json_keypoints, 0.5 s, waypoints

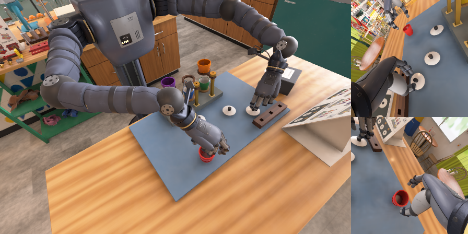R 693 -65 107, 0 0 -100, 86 50 0, 71, tips 15 4 124, 24 90 126, 6 90 126, -10 40 66, -22 39 59. L 669 243 66, -1 0 -100, -34 94 0, 28, tips 15 -25 124, 24 -68 125, 6 -68 125, -10 -40 66, -21 -39 59. Base. Camera 860 -269 589, -54 32 -78, 61 78 -10
{"right": {"points": [693.5, -65.3, 226.6, 653.7, -88.3, 106.8, 732.2, -42.4, 106.4], "thumb": [15.0, 3.8, 124.4], "index": [23.8, 89.7, 125.6], "middle": [6.4, 89.8, 125.5], "ring": [-9.8, 40.5, 66.0], "little": [-21.6, 38.9, 59.4]}, "left": {"points": [669.9, 243.3, 186.2, 661.1, 265.9, 66.2, 677.5, 220.7, 66.1], "thumb": [15.1, -25.0, 124.1], "index": [23.6, -68.1, 125.2], "middle": [6.5, -68.2, 125.0], "ring": [-9.5, -39.8, 65.5], "little": [-21.4, -39.3, 59.1]}, "base": [0.0, 0.0, 0.000]}

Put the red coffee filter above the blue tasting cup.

{"right": {"points": [693.4, -64.5, 193.3, 654.1, -87.7, 73.4, 732.9, -41.9, 73.3], "index": [23.8, 90.3, 125.6], "middle": [6.4, 90.0, 125.5], "ring": [-9.8, 40.5, 66.1], "little": [-21.4, 38.8, 59.4]}, "left": {"points": [669.6, 243.3, 186.3, 660.9, 265.8, 66.3, 677.2, 220.7, 66.3], "thumb": [15.2, -24.7, 124.1], "index": [23.6, -67.6, 125.2], "middle": [6.5, -67.7, 125.1], "ring": [-9.5, -39.8, 65.6], "little": [-21.3, -39.3, 59.1]}, "base": [0.2, 0.0, 0.000]}
